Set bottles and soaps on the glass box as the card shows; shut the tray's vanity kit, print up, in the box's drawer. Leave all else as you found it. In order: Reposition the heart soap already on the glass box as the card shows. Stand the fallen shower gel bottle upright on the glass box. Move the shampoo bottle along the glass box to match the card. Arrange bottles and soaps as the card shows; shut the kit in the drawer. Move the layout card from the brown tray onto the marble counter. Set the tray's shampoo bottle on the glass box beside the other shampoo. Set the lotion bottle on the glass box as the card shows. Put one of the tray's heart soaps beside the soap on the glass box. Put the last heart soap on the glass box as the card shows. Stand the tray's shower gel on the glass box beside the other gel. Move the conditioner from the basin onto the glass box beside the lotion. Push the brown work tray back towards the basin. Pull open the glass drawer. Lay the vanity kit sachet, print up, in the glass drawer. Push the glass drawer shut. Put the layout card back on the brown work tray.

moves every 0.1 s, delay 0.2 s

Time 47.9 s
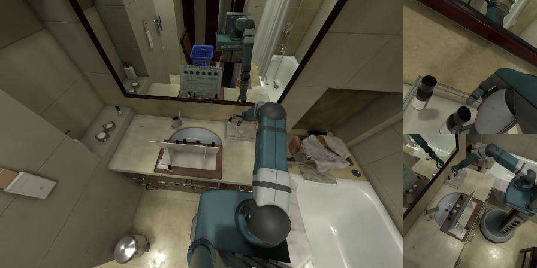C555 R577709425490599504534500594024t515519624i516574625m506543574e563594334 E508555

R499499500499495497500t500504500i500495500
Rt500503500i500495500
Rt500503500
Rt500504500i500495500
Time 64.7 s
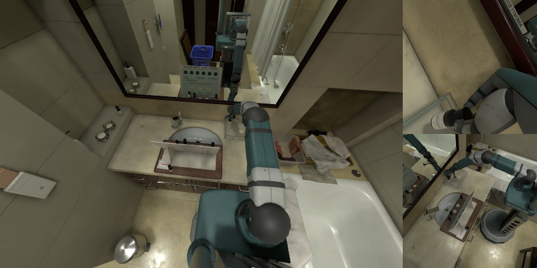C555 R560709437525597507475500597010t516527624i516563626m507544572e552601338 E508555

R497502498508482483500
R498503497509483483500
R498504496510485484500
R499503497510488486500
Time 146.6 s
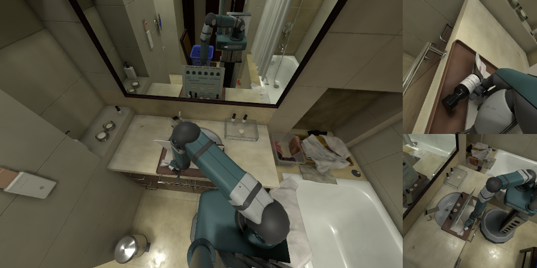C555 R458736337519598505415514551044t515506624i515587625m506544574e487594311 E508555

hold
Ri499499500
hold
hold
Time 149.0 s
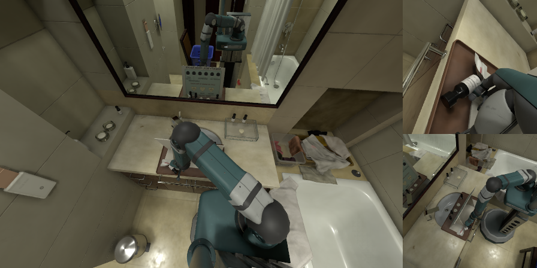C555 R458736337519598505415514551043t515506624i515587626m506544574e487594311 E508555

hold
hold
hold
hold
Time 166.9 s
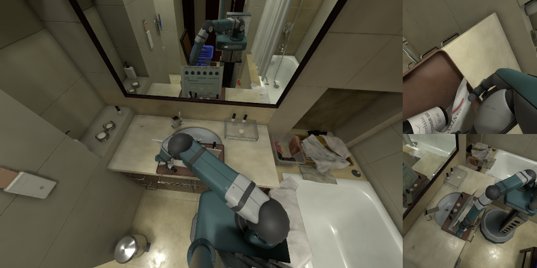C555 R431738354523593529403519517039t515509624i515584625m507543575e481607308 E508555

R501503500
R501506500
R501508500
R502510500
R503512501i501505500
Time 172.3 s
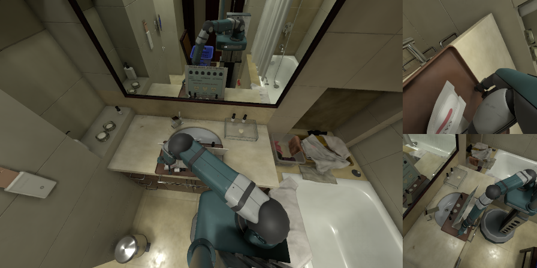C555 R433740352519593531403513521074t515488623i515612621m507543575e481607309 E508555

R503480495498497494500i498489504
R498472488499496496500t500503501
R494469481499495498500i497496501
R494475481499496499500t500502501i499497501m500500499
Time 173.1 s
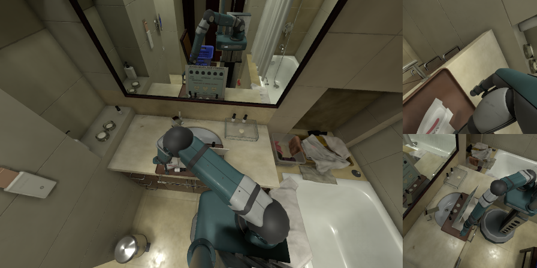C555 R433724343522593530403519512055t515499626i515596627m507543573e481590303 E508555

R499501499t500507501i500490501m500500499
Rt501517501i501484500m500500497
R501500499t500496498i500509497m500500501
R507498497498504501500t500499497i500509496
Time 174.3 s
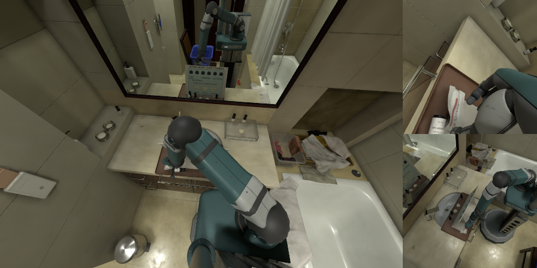C555 R453718333516599506414511550025t515519624i515575626m507543574e489577304 E508555

R527497494492523508500t500502500i500497500m499500500
R524499496492523508500t501508499i501490498m500500499
R521500498492523508500t501517496i502484495m500500497
R518502500492523508500t500498501i500504501m500500501
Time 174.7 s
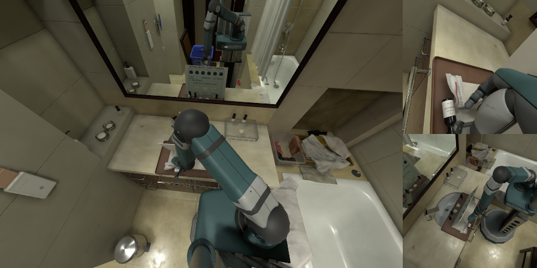C555 R464716330502600491434508575014t515525624i516566625m506543574e493574307 E508555

R514504501492523509500t499493501i499510502
R511506504492523509500
R508508506492523509500
R504510508492522510500
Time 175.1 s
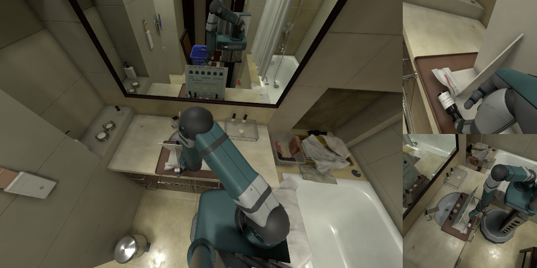C555 R469717330484597481462512592015t515525624i516568625m506543574e496576310 E508555

R501513511493522510500
R496515514492522510500
R493517516492522510500
R489519518493520510500
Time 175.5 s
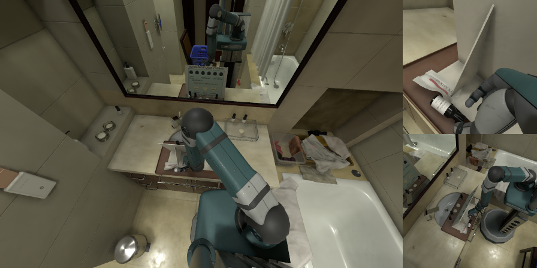C555 R469722334464591478491520598018t515524624i515570625m506543575e496582314 E508555

R488518518494518509500
R489515514495514507500
R492510510497509505500
R496505506
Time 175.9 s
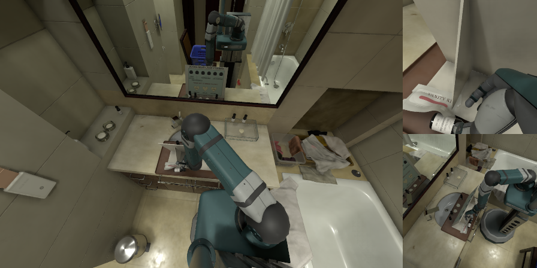C555 R463729340447583481513530595018t515524624i515570625m506543575e494591317 E508555

R500501502
R501499501500501500500
hold
R500500500500500500500
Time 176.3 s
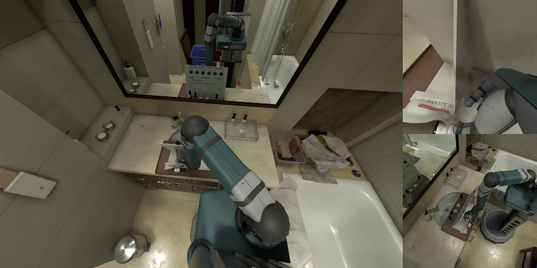C555 R462731342444581482516531594018t515524624i515570625m506543575e494593317 E508555

hold
hold
hold
R500501506499499498500t501494500i500506500
R499502511499497496500t501493500i500507500
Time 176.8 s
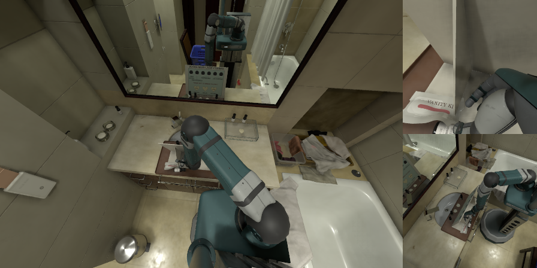C555 R462731342444581482516531594018t515524624i515570625m506543575e494593317 E508555

R498505514499496495500t500494500
R498508514499496495500
R499510510499497496500
R499511506
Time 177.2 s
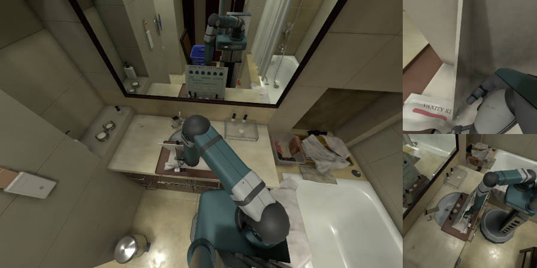C555 R461733347451584479514532594027t515517624i515577625m506543575e495594319 E508555

R500511502
R499509501
R500506500
hold
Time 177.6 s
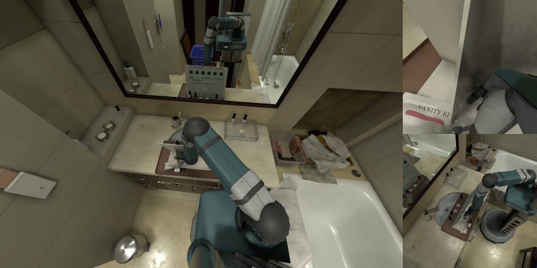C555 R461737349452585478513532594027t515517624i516576625m506543575e495598320 E508555

Ri499503500
hold
Ri499504500
R500505499i498505501
R500507499
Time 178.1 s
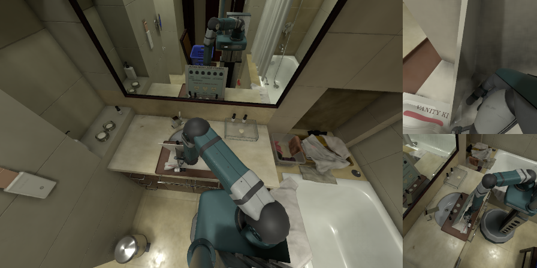C555 R461737349452585478513531594027t515517624i516574625m506543575e495598320 E508555

R500508498i498507501
R499509497i498509501
R499509496i498511501
R499509495i497513501
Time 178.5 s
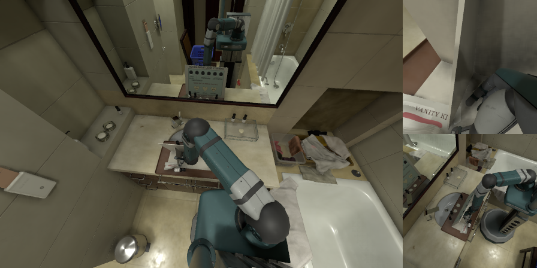C555 R461738350452585479513530594025t515517624i516571624m506543575e495600321 E508555

R499509495i497515501
Ri497517501
Ri496518501
Ri496520501
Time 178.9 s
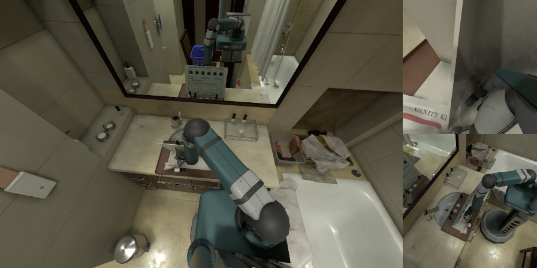C555 R461738351452585479513530595025t515517624i516570624m506543575e495600321 E508555

Ri496521501
R500511493500503503500i496522501
R500512492502505507500t500498500i496525501
R500512491502506508500i495527500
R499512491502506509500t500497500i495529499
R499512492502506510500i494530498
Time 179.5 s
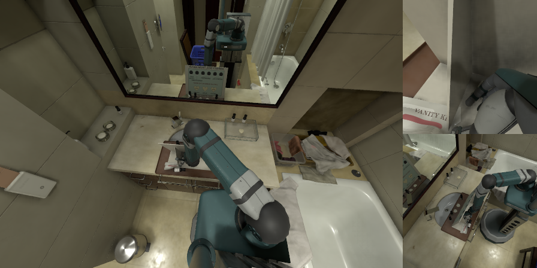C555 R461738350445582486515527595026t515516624i516572625m506543575e494602321 E508555

R498512492502506510500t500496500i494531497
R497512493501505508500i494531497
R497511494500503505500t500496500i494532496
R497511495499501503500t499494500i494532495
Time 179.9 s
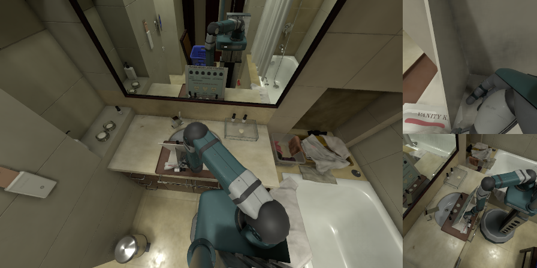C555 R461738349432574497519522596030t516515624i516576625m506543575e493608322 E508555

R497511495t498493500i493533494
R497511495498500501500t497490500i493534493
R497511495499500501500t497489500
R497511495t496485500i493532493
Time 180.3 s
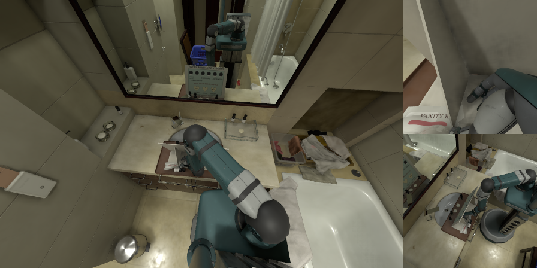C555 R461738348429570500519520596032t517515624i516582625m506543575e493610322 E508555

R497512494498500500500t496483500i493527493
R498512494498500500500t495481499
R498512493498500500500t494478498i492519492
Rt492476497i491512494
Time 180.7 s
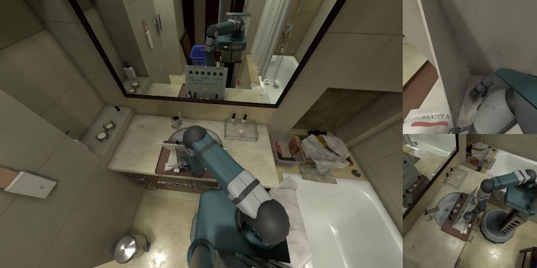C555 R460738347427568502519518597042t519514625i517600624m506543575e493612321 E508555

Rt491475497i491507496
Rt488475496i491501498
R498511493t487475496i491498500
R498512493t487475495i491495501
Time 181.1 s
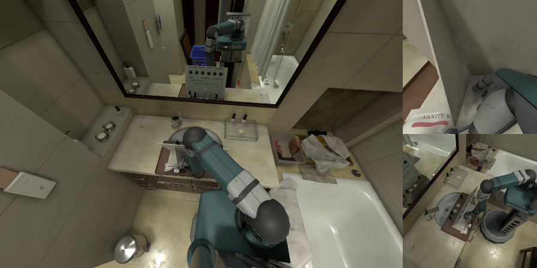C555 R460738347426568502518517597051t521509625i516607622m506543575e493612321 E508555

Rt485475494i491493501
Rt484475493i491491501
Rt484477493i492490501
Rt484479493i492488501
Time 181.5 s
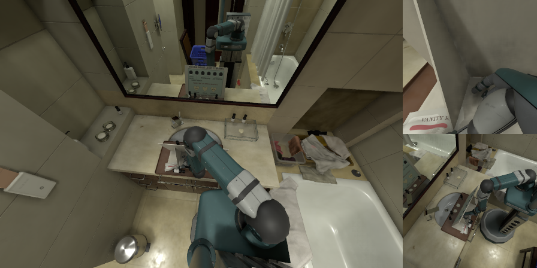C555 R461738348426567503519516597053t520504625i516603624m506543575e493612321 E508555

Rt484481493i493488501
Rt484485493i493486500
Rt484488494i493485500
Rt485491494i493484500
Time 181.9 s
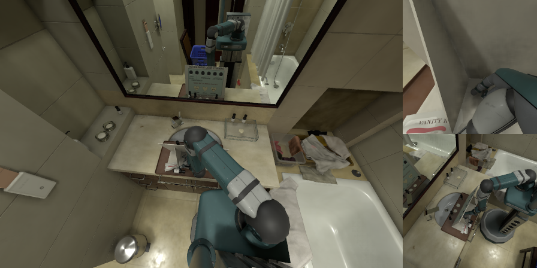C555 R461738349426567504519516597055t517501624i516599624m506543575e494613321 E508555

Rt486492495i493483500
Ri494482501
Rt491491497i494480501
Rt490491497i495480501
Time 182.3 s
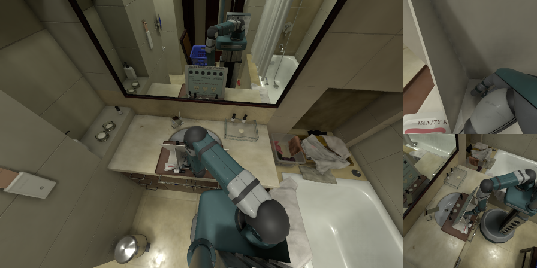C555 R461738349426567504519516597053t512502622i515597624m506543575e493612321 E508555

Rt495490497i495479501
Rt494489497i495480500
Rt499488497i495482500
hold
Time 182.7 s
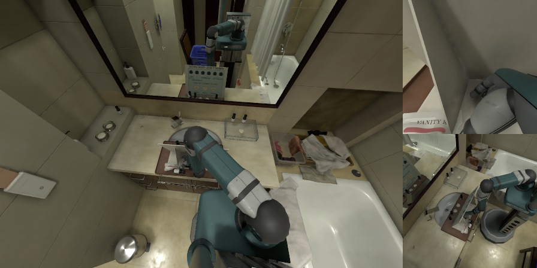C555 R461738349426568504519515597049t510503622i515592625m506543575e493612321 E508555

Rt502489498
Rt499490498
Rt499491498
R495512487t501491498
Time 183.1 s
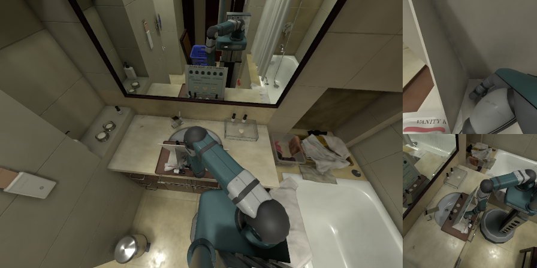C555 R461738348426568504519515597050t512501622i515589625m506543575e493613321 E508555

Rt497491498
R495512487494500499500t497491498
Ri495487499
Rt498491498
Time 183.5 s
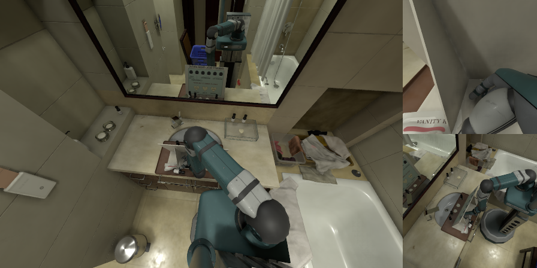C555 R461738348426568504518515597050t513501621i515588626m506543575e493613321 E508555

Rt499491499
Rt501491499i496491500
Rt497492498
Rt497492498i495494500
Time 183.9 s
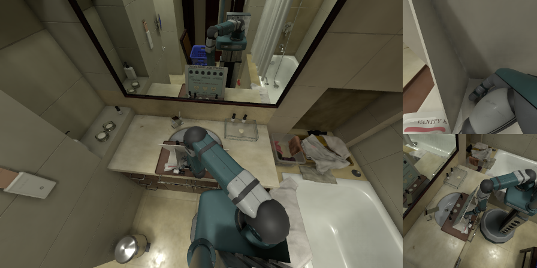C555 R460738348426568503519516597048t513501621i514586625m506543575e493612321 E508555

Rt497491498
Ri495496500
Ri495497500
Ri495498500
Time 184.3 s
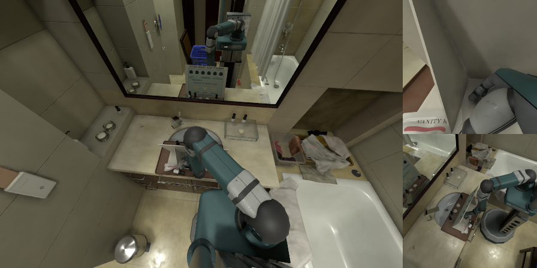C555 R461738348426567503519516597049t513500621i515585626m506543575e493613321 E508555

Rt498492499i495499500
Rt496492499i495499500
R496509494t494492498i495499499
R496505497t497492498i495500499
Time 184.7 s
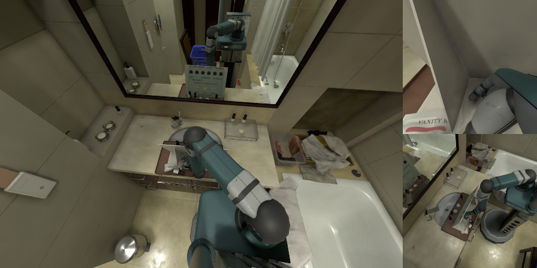C555 R460738347426568503519516597049t513500621i515587626m506543575e493612321 E508555

R498498497496501499500i496501499
R501491495t500492499i496503500
R504485493i498504500
R506480491501500500500t503499501i502503500
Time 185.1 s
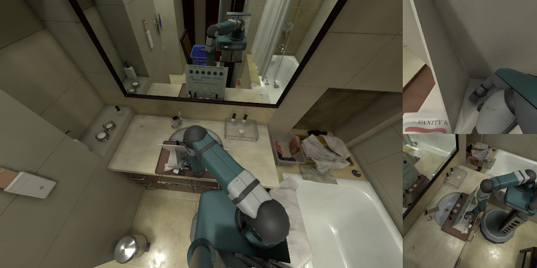C555 R462736347427569501520519596054t510496620i512587625m506543575e494609321 E508555

R510480486504498500500t504508504i503501500
R512481483506496500500t504511504i503501500
R511485484507496499500t503510503
R508490487506496499500t501504502
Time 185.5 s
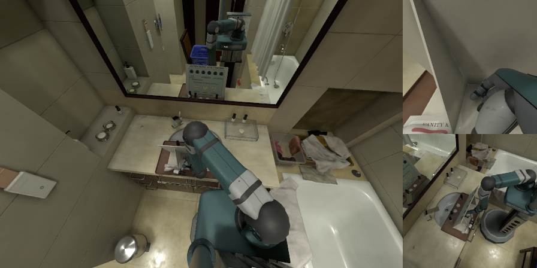C555 R465729342427569502518515597055t513497622i514590626m506543575e494602320 E508555

R504495492503498500500t500501501
hold
hold
hold
